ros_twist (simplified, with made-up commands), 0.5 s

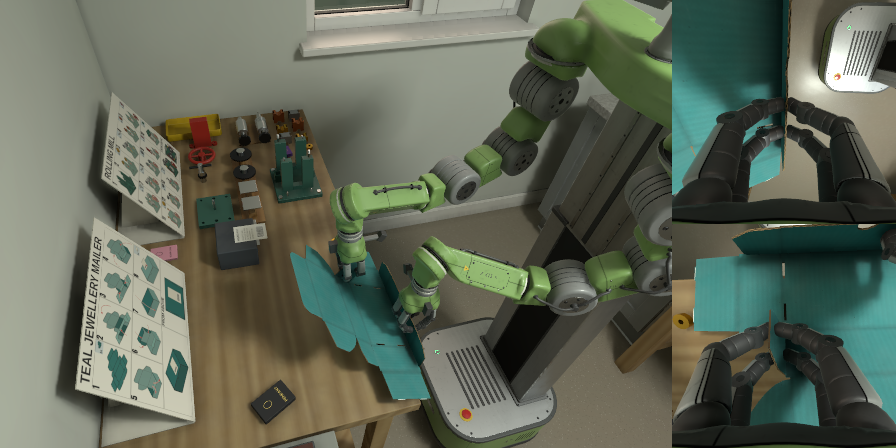R 560 -85 950, -7 1 -100, 1 100 1, 0, tips 18 -16 144, 18 -4 141, -18 4 145, -18 -8 146. L 444 64 897, 6 0 -100, -100 0 -6, 0, tips 18 7 144, 18 -5 143, -18 -5 143, -18 7 144. Base. Camera 822 594 1893, -21 -66 -72, -96 26 4

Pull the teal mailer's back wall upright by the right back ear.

right_twist: {linear: {x: -0.014, y: -0.001, z: -0.045}, angular: {x: 0.01, y: -0.56, z: -0.01}}
right_gripper: {position: 0.000}
right_thumb: {thumb_x: 0.000, thumb_y: 0.000, thumb_z: 0.000}
right_index: {index_x: 0.000, index_y: 0.000, index_z: 0.000}
right_middle: {middle_x: 0.000, middle_y: 0.000, middle_z: 0.000}
right_ring: {ring_x: 0.000, ring_y: 0.000, ring_z: 0.000}
left_twist: {linear: {x: 0.000, y: 0.000, z: 0.014}, angular: {x: 0.00, y: 0.06, z: 0.01}}
left_gripper: {position: 0.000}
left_thumb: {thumb_x: 0.000, thumb_y: 0.000, thumb_z: 0.000}
left_index: {index_x: 0.000, index_y: 0.000, index_z: 0.000}
left_middle: {middle_x: 0.000, middle_y: 0.000, middle_z: 0.000}
left_ring: {ring_x: 0.000, ring_y: 0.000, ring_z: 0.000}
cmd_vel: {linear: {x: 0.000, y: 0.000}, angular: {z: 0.000}}
